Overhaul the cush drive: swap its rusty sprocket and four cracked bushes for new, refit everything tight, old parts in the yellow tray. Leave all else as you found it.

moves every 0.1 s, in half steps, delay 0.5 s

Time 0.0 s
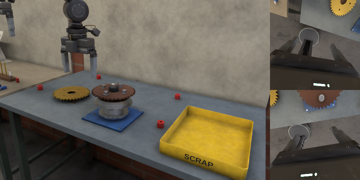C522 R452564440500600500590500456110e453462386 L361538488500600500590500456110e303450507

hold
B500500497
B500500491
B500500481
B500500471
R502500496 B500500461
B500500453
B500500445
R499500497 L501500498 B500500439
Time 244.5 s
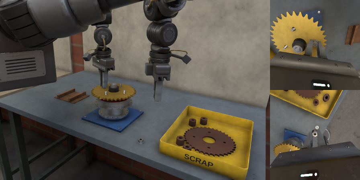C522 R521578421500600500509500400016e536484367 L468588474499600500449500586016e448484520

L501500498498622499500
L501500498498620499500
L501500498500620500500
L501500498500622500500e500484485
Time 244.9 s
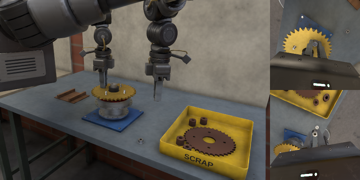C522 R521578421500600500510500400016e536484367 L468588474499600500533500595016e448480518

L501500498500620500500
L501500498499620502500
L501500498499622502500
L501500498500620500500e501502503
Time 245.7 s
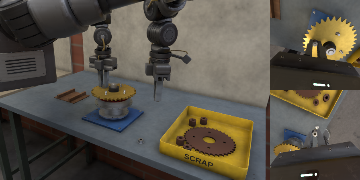C522 R521578421500600500509500400016e536484367 L469588474500600500587500451016e448474513

L499500502499492502500
L499500502500452500500
L499500502500410500500
L498500499500390500500e500512511
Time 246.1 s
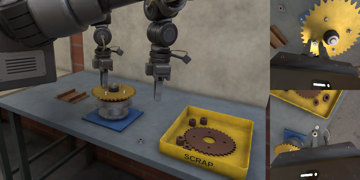C522 R521578421500600500509500400016e536484367 L469588474500600500540500409026e448474512

L498500499500386500500
L500500500500384500500
L500500500500384500500
L500500500500384500500e500512509
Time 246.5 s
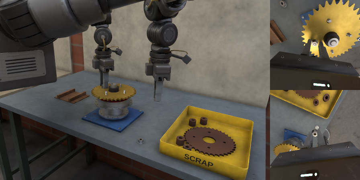C522 R521578421500600500509500400016e536484367 L469588474500600500559500419026e448475513

L500500500500384500500
L500498500502382501500
L498500499500384500500
L498500499500384500500e500514509
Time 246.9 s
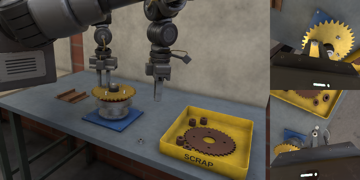C522 R521578420500600500509500400016e536484367 L469588474500600500599500489026e448478516

L499500502500384500500
L500500500502384501500
L500500500502384501500
L501500498501384498500e501510503
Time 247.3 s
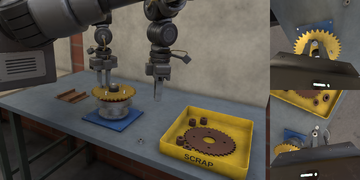C522 R521578421500600500509500400016e536484367 L469588474499600500575501567026e448481518

L500500500501384498500
L498500499500384500500
L497500501500384500500
L499500502500386500500
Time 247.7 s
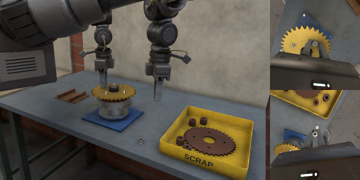C522 R521578421500600500509500400016e536484367 L469588474499600500500500600026e448484521

L500500500500392500474e500512504
L500500500500428500500
hold
hold
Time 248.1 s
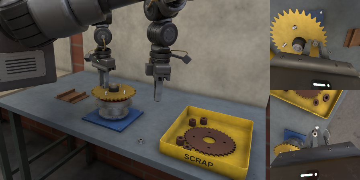C522 R521578421500600500509500400016e536484367 L469588474500600500426500567026e448487522

L501500498500508500500
L501500498500548500500
L501500498500592500500
L501500498500616500500e501484492
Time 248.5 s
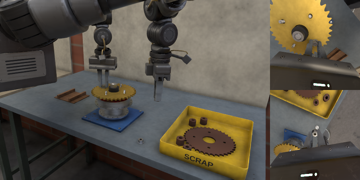C522 R521578421500600500509500400016e536484367 L468588474500600500401500511016e448490524

L501500498500620500500
L501500498500622500500
L500500500500620500500e499480488
L500500500500620500500
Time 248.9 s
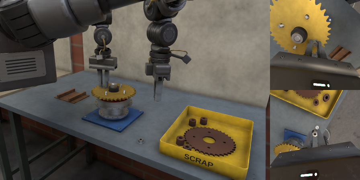C522 R521578421500600500509500400016e536484367 L468588474500600500406500533016e448490524

L500500500500620500500
L500500500500620500500
L500500500500620500500e501482487
L500500500500620500500
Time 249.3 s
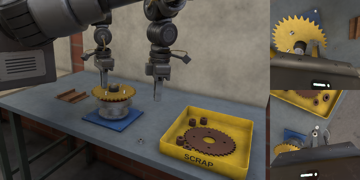C522 R521578421500600500510500400016e536484367 L468588474500600500464500593016e448487522

L500500500500616500500
L500500500500592500500
L500500500500564500500e500488489
L500500500500552500500
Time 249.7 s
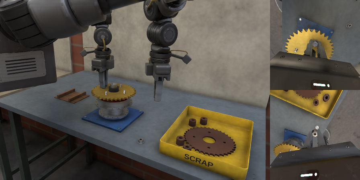C522 R521578421500600500509500400016e536484367 L468588474500600500548500588016e448483520

L500500500500548500500
L500500500500550500500
L500500500500546500500
L501500498500530500500
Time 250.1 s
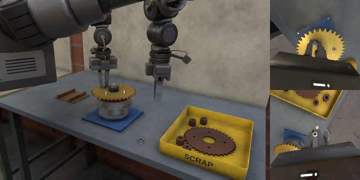C522 R521578421500600500509500400016e536484367 L468589474500600500594500533016e448480518

hold
hold
L501500498500502500512
hold
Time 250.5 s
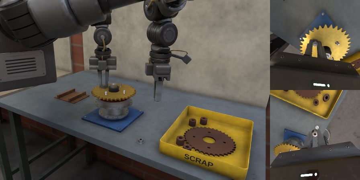C522 R521578421500600500509500400016e536484367 L468589474500600500600500499016e448479517

hold
hold
hold
hold
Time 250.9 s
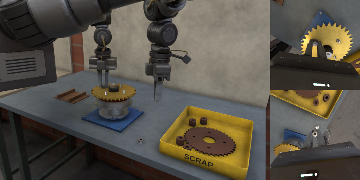C522 R521578421500600500510500400016e536484367 L468589474500600500600500491016e448478516

R482498525500494500500 L500470500500492500500
R464498552500486500500 L500442504500480500500
R442496582500480500500 L498436525500450500500e464452521
R428494604500476500500 L494450552500422500500e458464541
R422494612500472500500 L493472580500408500500e453486562
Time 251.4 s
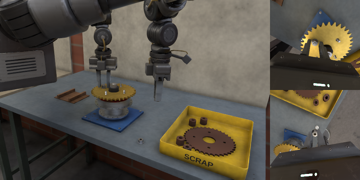C522 R521578421500600500509500400016e536484367 L469589474500600500600500491028e448478516

R423496610500472500500 L494490598500404500500e450502574
R434498595500476500500 L495500605500404500500e447512575
R445498576502480501500 L496504603500404500500e450516568
R461498555502486501500 L494512593500404500500e456522561
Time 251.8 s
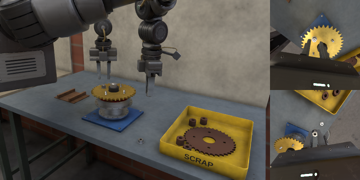C522 R513578433500600500520500402016e535482379 L469578477500600500599500516028e444472518

R473496536502490501500 L494524583502404501503e466530553
R487498520 L496540573502406501500e476542544
R493500510 L499556563502406501500e485554539
L499578548500404500500e496570533
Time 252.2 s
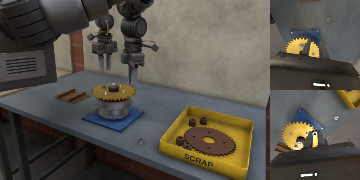C522 R498577455500600499538499407016e528481406 L468576497500600500566500575028e434471532

L497594531501408498500
L497594516503420499500
L500580504502438501500
L501558498500456500500
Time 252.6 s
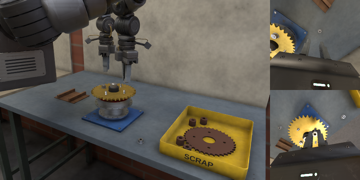C522 R493577462500600500543500410016e524480415 L467582514499600500502500600031e426477544

L501540498501470498500
L500524500501484498500
L498512499500492500500
hold
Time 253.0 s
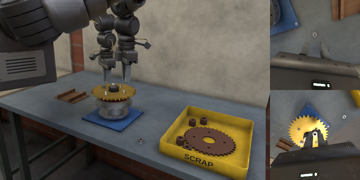C522 R493577462500600500543500410016e524481416 L467601520499600500443500582031e427493550

hold
hold
hold
hold
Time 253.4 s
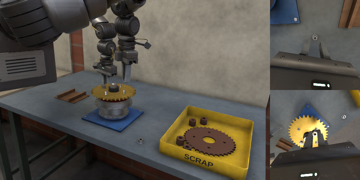C522 R493577462500600500543500410016e524481416 L467609520500600500429500570031e428502550

R498502499
R495506496
R494508493
R494508493500498500500
R495508496
R496510498
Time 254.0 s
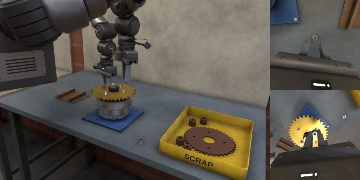C522 R493577462500600500543500410016e524481416 L467609520500600500428500569031e428503550

R498512499
R498512499
R498510499
R500510500
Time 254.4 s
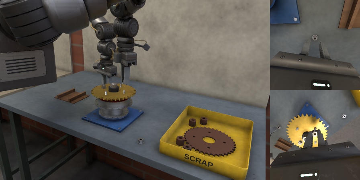C522 R492578461500600500544500410016e524482416 L467609520500600500428500569031e428503550

R500510500
R500512500
R500512500
R500512500
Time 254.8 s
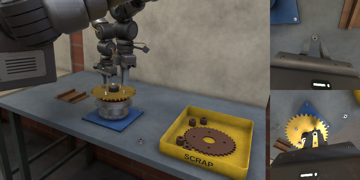C522 R492581461500600500544500410016e524483417 L467609520500600500428500569031e428503550

R498510499
R498510499
R500510500
R500510500
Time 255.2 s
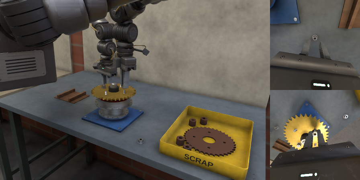C522 R492583461500600500544500410016e525485417 L467609520500600500428500569031e428503550

R500512500
R500512500
hold
hold
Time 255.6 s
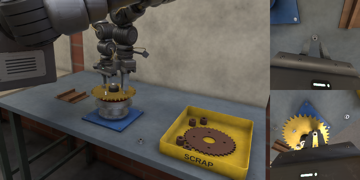C522 R492585461500600500544500410016e525487418 L467609520500600500428500569031e428503550

R500500500500548500500 L501522498
R500500500500596500500e499506502 L499542497
R500500500500620500500 L499548497e499550506
R500500500500618500500 L498538499e498544505
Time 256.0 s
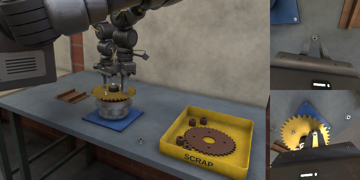C522 R492588461500600500544500410016e525489419 L467609520500600500428500569031e428503550

R500500500500620500500 L497528501
R500500500500620500500 L500518500501500498469
R499500502500620500500
R499500502500620500500
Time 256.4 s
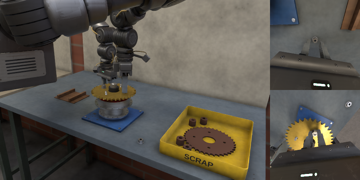C522 R492588461500600500502500400016e525490418 L467614520499600500428500569031e429506550

R499500502500620500500e497494503
R499500502500620500500e494484504
R499500502500620500500
R500500500500620500500
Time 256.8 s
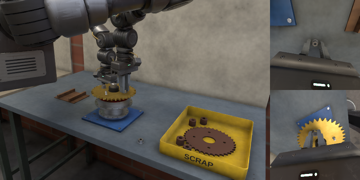C522 R492588461500600500425500434016e526493418 L467620520500600500428500569031e429513550

R500500500500620500500e503510499
R500500500500620500500e494488504
R500500500500620500500
R500500500500618500500e497498503
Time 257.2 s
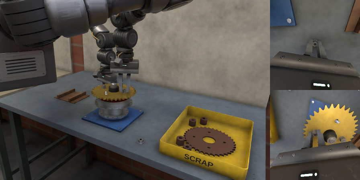C522 R492588461500600500401500514016e526493418 L467620520500600500428500569016e429513550

R502500501500620500500
R502500501500620500500
R500500500500620500500e497496501
R501500498500620500500e495486502
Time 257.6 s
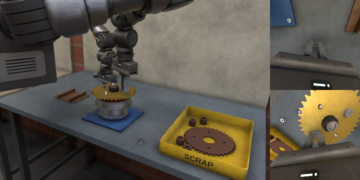C522 R492588461500600500447500585016e526493418 L467620520500600500428500569016e429513550

R501500498498620499500 L500500500
R501500498498622499500
R501500498500620500500e503512499
R501500498500618500500e497494501
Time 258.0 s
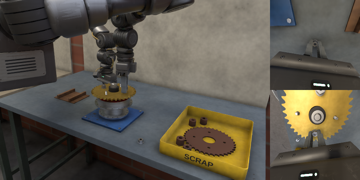C522 R492588461500600500529500596016e527494418 L466620520500600500428500569016e429513550

R501500498498620499500e494484504
R501500498500614500510
R501500498500572500500
R501500498500528500500
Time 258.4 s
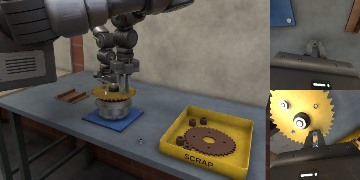C522 R492588461500600500592500539016e527494418 L466620520500600500428500569016e429513550

hold
R497500501500492500500
R497500501500450500500
R499500502500406500500e493484506
